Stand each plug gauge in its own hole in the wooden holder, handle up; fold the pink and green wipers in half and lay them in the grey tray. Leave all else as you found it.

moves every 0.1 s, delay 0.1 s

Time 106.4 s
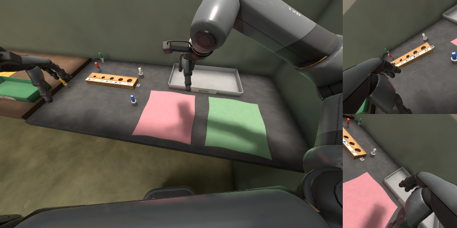C552 R513569347500600499493501600096t517487622i529606624m506607625r482607621e600543302 L399568334500600501508501400096t517513622i529394623m506393625r482393621e377579246

hold
B500500505
B500500519
B500500537
R498500500 L498500499 B500500554
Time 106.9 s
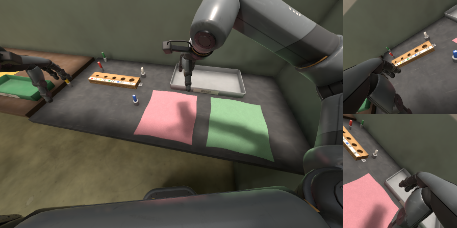C552 R513569347499600499493501600096t517487622i529606624m506607625r482607621e600543301 L399568334500600501508501400096t517513622i529394623m506393625r482393621e377579247

B500500563
R498499499 L498500499 B500500565
R499499499 B500500561
B500500553
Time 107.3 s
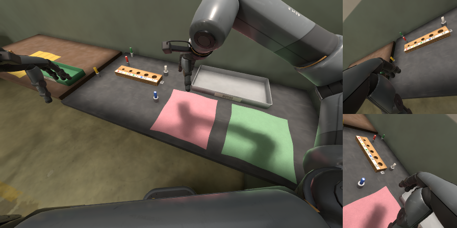C552 R513569347500600499493501600096t517487622i529606624m506607625r482607621e602543300 L399568334500600501508501400096t517513622i529394623m506393625r482393621e378579248

R501500500 B500500540
L501500500 B500500522
R502500500 B503500506
R504500500 L503500501 B512500498
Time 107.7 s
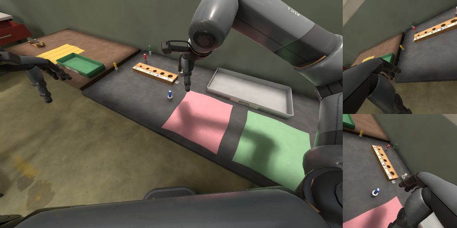C552 R513569347500600499493501600096t517487622i529606624m506607625r482607621e600543302 L399568334500600501508501400096t517513622i529394623m506393625r482393621e377580246

B526500497
B539500498
R498503505 B550500500
B557500500
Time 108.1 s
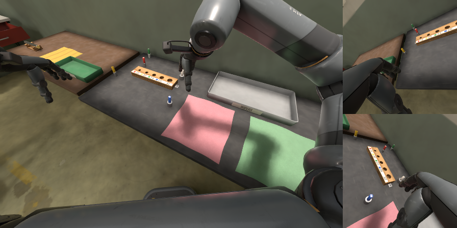C552 R513568347500600500493500600096t517487622i529606624m506607625r482607621e600543300 L399568335500600501508501400096t517513622i529394623m506393625r482393621e377580243

B559500500
B557500500
L500499499 B553500501
B545500501
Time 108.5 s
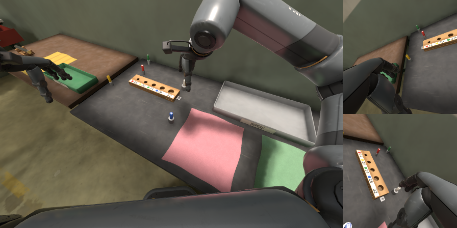C552 R513569346500600499493501600096t517487622i529606624m506607625r482607621e600543299 L399568334500600501508501400096t517513622i529394623m506393625r482393621e377579242

B533500500
B519500500
B506500498
B499500489
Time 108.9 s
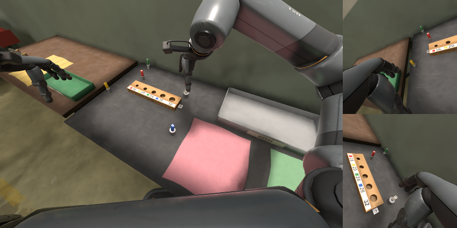C552 R513569346500600499493501600096t517487622i529606623m506607625r482607621e600543301 L399569334500600500508500400096t517513622i529394623m506393625r482393621e377579244

B498500474
L502500501 B500500458
R503501503 B501500445
R503501502 B500500437
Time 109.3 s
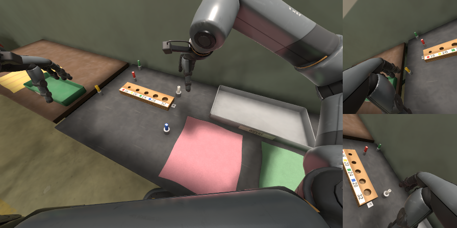C552 R513568347500600499493501600096t517487622i529606623m506607625r482607621e598543304 L399568335500600501508501400096t517513622i529394623m506393625r482393621e377579243

L501499500 B500500431
B500500429
B500500430
B500500434
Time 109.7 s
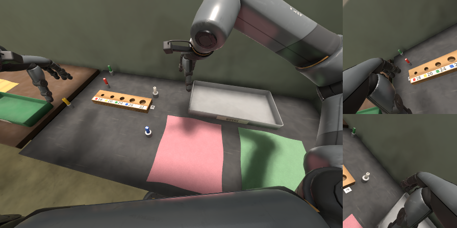C552 R514568347500600499493501600096t517487622i529606623m506607625r482607621e598543305 L399568335500600501508501400096t517513622i529394623m506393625r482393621e376579243

B500500441
B500500452
B500500465
L499500499 B500500480
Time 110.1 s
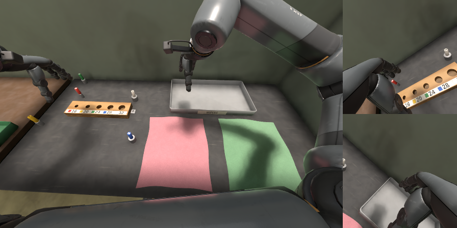C552 R513569347499600499493501600096t517487622i529606623m506607625r482607621e600543302 L399568335500600501508501400096t517513622i529394623m506393625r482393621e376579246

R498500500 L498500499
hold
L499500499
hold
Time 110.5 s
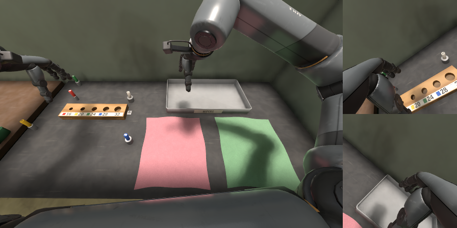C552 R513569347500600499493501600096t517487622i529606623m506607625r482607621e600543302 L399568334500600501508501400096t517513622i529394623m506393625r482393621e377579246

R500500500
hold
hold
Rt500501500i500499500m500499500r500499500 L498502502t500499500i500501500m500501500r500501500
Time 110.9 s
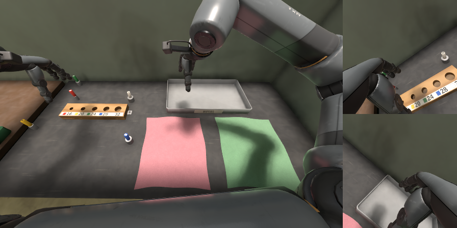C552 R513569347500600499493501600096t517487622i529606623m506607625r482607621e600543302 L399568334500600501508501400096t517513622i529394623m506393625r482393621e377579246

Rt500506502i499494501m500493500r501493500 L496503505t500494502i499506501m500507500r501507500
Rt500511502i499489501m500488500r501488500 L493505507t500489502i499511501m500512500r501512500
Rt500514501i499486501m500488500r501489500 L491506508501500500500t500486501i499514501m500512500r501512500
Rt500513500i499487500m500488500r501489500 L490509510t500487500i499513500m500512500r501512500
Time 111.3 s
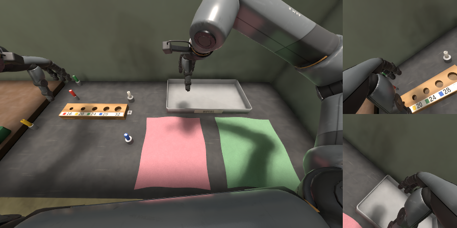C552 R513569347500600499493501600087t517495624i528597625m506598625r483598621e599543302 L397570337500600501508501400087t517505624i528403625m506402625r483402621e377579246

Rt500510500i499488500m500488500r501488500 L488510513501500500500t500490499i499512500m500512500r501512500
Rt500510500i499489500m500488500r501488500 L486511515501500500500t500490500i499511500m500512500r501512500
Rt500513500i499488500m500488500r501488500 L485512516502500501500t500487500i499512500m500512500r501512500
Rt500512500i499488500m500488500r501488500 L486512516t500487500i499512500m500512500r501512500
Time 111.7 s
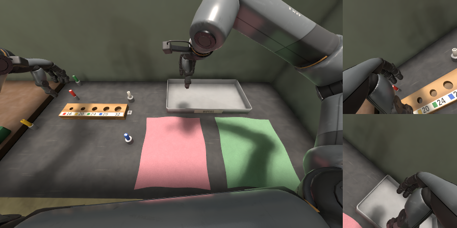C552 R513569347500600499493501600058t517509624i527582625m506584625r484584621e600543302 L391574343500600502508502400058t517491624i527418625m506416625r484416621e377580246

Rt500510500i500495500m500493500r501493500 L485512516501500500500t500489500i500505500m500507500r500505500
Rt500502500i500496500m500495500r500495500 L485512516501500500500t500498500i500504500m500505500r500505500
Rt500502500i500498500m500497500r500497500 L485512516502500500500t500498500i500502500m500503500r500503500
Rt500499500i500499500m500499500 L485512516t500501500m500501500
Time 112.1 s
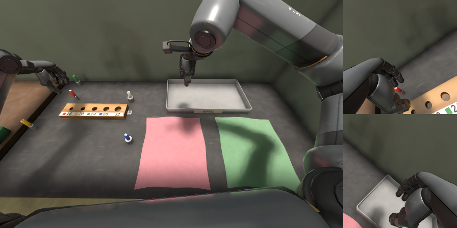C552 R513569347500600499493501600039t517519624i526574625m506574625r485575621e600543302 L385580350500600504508504400038t517481624i526426625m506426625r485425621e378581248

Rt500506499i500496499m500498499 L485512516502500500500t500493499i500505499m500502499
Rt500502500i500499500m500499500 L485513516t500499500i500501500m500501500
Rt500504500i500498500 L485512516502500501500t500494499i500503499m500502499
Rt499500500i500501500 L485512516t500501500i500498500m500500501
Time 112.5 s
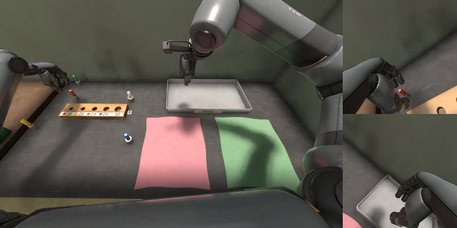C552 R513569347500600499493501600034t517522624i526571624m506572624r485573621e600543302 L378585358500600506508506400033t517478623i526430624m506428624r485427621e379581251

Ri500501500 L486512516
Rt500499500 L487511514501500500500
L489509512
L491507509502500500500
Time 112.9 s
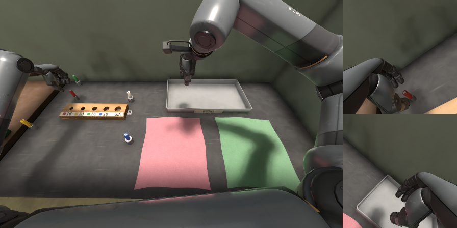C552 R513569347500600499493501600034t517522624i526572625m506572625r485573621e600543302 L371590364500600507508507401034t517478623i526428624m506427625r485427621e380581255

L493505507
L494505506
L496504505
L498501503
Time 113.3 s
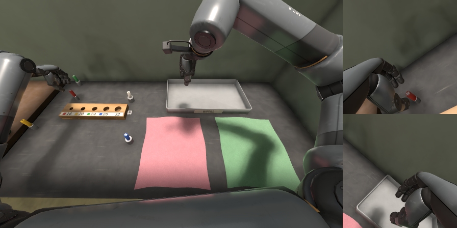C552 R513569347500600499493501600034t517521624i526572625m506572625r485573621e600543302 L368593368500600508508508401034t517478623i526428624m506427625r485427621e381582257

hold
hold
hold
hold
L500509503t500498500i500501500m500504499r500503500
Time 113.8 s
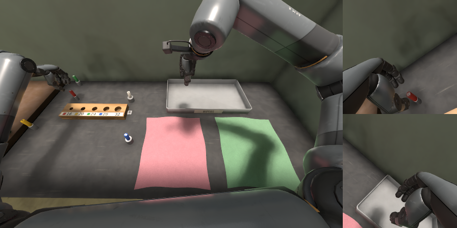C552 R513569347500600499493501600034t517521624i526572625m506572625r485573621e600543302 L368593368500600509508509401034t517478623i526428624m506427625r485427621e381582258

L500519506t500499500i500500501m500502499r501506500
L500523505t500494499i500503500m500503499
L499523503t500497500i500503500m500504500
L500521501t500497501i499506500r500505500
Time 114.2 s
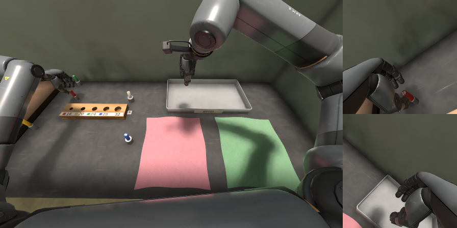C552 R513569347500600499493501600034t517521624i526572625m506572625r485573621e600543302 L368601370500600508508508401029t517475623i526430625m506430624r486433621e382584258

L500517500t500498501m500504500r500505500
L500510499t500497500i500505500m500505500r500505500
Lt500495500i499506500r500505500
Lt500495500i499506500m500504500r500505500
